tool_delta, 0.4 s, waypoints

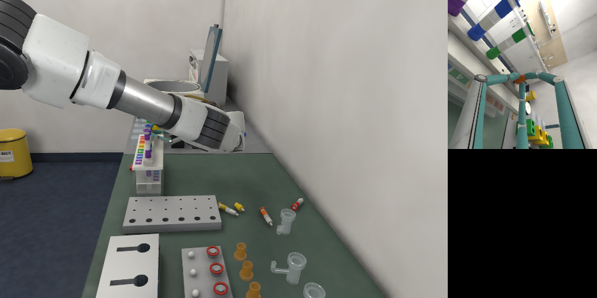R -227 378 970, -98 19 2, -8 -50 87, 14, tips 0 -14 198, 11 5 198, -12 7 198. Base. Camera 541, 3 40 91, 100 -8 0

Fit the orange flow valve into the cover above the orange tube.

R495497501500500501486t499512496i489492496m515488493 B500501500
